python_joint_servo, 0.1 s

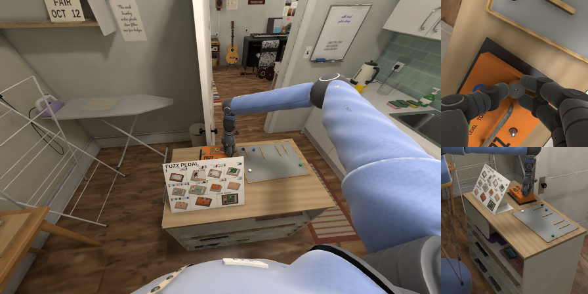R joints 88 28 -113 86 -65 -1 -54, 820 -155 80, 0 0 -100, -92 -39 0, 13, tips 0 -19 175, 15 17 176, -15 15 177. Torso joints 871. Base. Camera 139 -16 867, 68 -9 -73, -13 -99 0
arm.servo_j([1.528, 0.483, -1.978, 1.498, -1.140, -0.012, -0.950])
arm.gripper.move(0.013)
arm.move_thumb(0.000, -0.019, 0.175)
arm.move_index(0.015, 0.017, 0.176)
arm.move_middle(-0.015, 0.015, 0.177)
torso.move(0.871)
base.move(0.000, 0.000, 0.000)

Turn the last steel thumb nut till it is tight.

arm.servo_j([1.491, 0.495, -1.918, 1.489, -1.178, -0.043, -0.551])
arm.gripper.move(0.000)
arm.move_thumb(0.000, -0.018, 0.174)
arm.move_index(0.015, 0.016, 0.176)
arm.move_middle(-0.015, 0.014, 0.176)
torso.move(0.873)
